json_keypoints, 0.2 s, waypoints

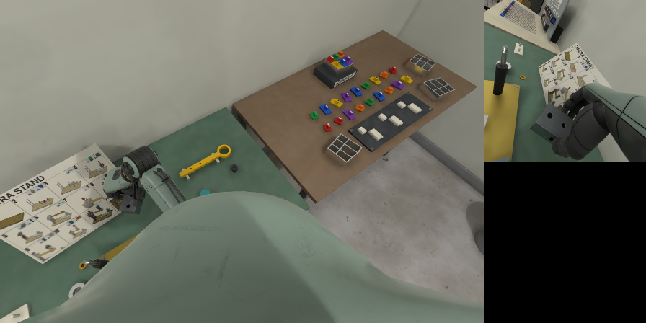R 401 372 196, 1 0 -100, 13 99 0, 51, tips 20 21 149, 30 91 150, 8 90 150, -14 52 67. Base. Camera 96 -4 942, 49 -3 -87, -6 -100 0
{"arm": {"points": [399.0, 371.5, 315.5, 396.0, 336.7, 195.4, 405.3, 406.7, 195.7], "thumb": [20.1, 20.9, 148.6], "index": [30.3, 90.6, 150.2], "middle": [7.6, 90.4, 150.1], "ring": [-14.2, 52.2, 67.4]}, "base": [0.0, 0.0, 0.000]}

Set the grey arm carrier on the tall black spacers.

{"arm": {"points": [351.7, 380.9, 340.6, 351.5, 353.3, 220.5, 352.1, 409.2, 220.7], "thumb": [20.6, 40.4, 145.4], "index": [29.5, 80.3, 148.7], "middle": [8.1, 80.3, 147.2], "ring": [-14.3, 52.3, 67.4]}}
